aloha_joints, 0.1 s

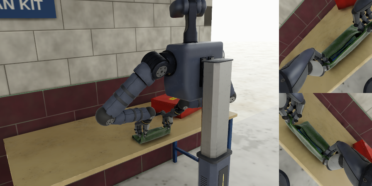R joints -3 37 -58 123 -18 -66 59, 321 -96 65, 6 1 -100, 98 20 6, 0, tips 16 43 122, 21 58 125, 4 59 124, -13 54 121, -27 57 109. L joints 27 44 -90 123 -13 -70 82, 334 100 70, 6 -1 -100, -97 24 -6, 0, tips 17 -44 123, 24 -56 126, 4 -53 124, -12 -50 122, -28 -52 109. Torso joints 872. Base. Camera -714 912 697, 77 -58 -25, -61 -79 -4
[0.476, 0.774, -1.565, 2.143, -0.227, -1.222, 1.427, 0.00, 0.017, -0.044, 0.123, 0.024, -0.056, 0.126, 0.004, -0.053, 0.124, -0.012, -0.050, 0.122, -0.028, -0.052, 0.109, -0.051, 0.639, -1.012, 2.144, -0.321, -1.151, 1.038, 0.00, 0.016, 0.043, 0.122, 0.021, 0.058, 0.125, 0.004, 0.059, 0.124, -0.013, 0.054, 0.121, -0.027, 0.057, 0.109, 0.872, 0.000, 0.000, 0.000]

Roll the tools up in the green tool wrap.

[0.524, 0.768, -1.539, 2.149, -0.101, -1.236, 1.375, 0.00, 0.019, -0.069, 0.110, 0.020, -0.039, 0.118, 0.005, -0.048, 0.122, -0.012, -0.051, 0.122, -0.028, -0.052, 0.109, 0.005, 0.625, -0.995, 2.151, -0.205, -1.213, 0.981, 0.00, 0.017, 0.049, 0.120, 0.021, 0.052, 0.123, 0.004, 0.058, 0.124, -0.013, 0.054, 0.121, -0.027, 0.057, 0.109, 0.872, 0.000, 0.000, 0.000]
